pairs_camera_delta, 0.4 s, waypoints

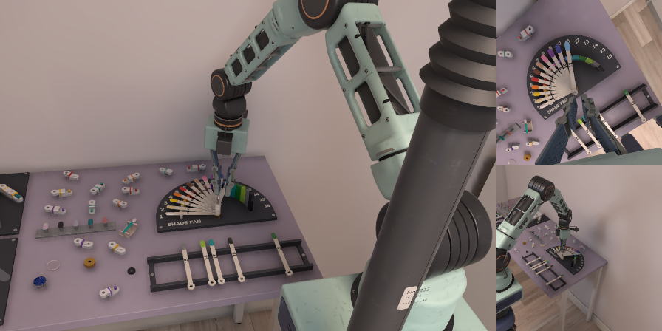R -61 51 1176, -9 81 58, 99 14 -4, 13. Base. Camera 1626, 9 -81 -58

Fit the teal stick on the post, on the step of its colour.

position x=-6 y=+74 z=-78 rotation rx=+1.3 ry=-14.3 rz=-10.6
